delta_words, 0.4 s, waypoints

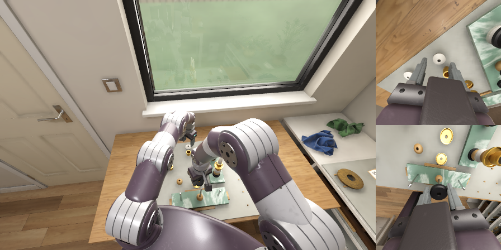R 51 708 294, 0 100 0, 89 0 45, 42. L 4 828 605, 0 100 -1, 77 0 -64, 56. Base. Camera 905, 0 74 67, 100 0 0

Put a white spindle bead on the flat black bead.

R right 12 down 8 near 27 close 10 L right 3 down 42 near 3 B500500500
